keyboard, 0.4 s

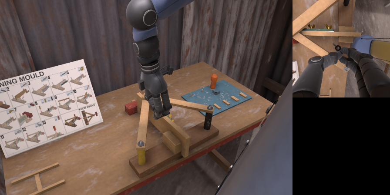R 27 569 688, 13 99 -1, 51 -7 -86, 0, tips 0 -8 175, 15 8 178, -15 4 176. Base. Camera 1593, -2 59 81, 100 3 0

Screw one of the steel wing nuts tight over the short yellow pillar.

> a63 f8 s78 index 0 -1 -2
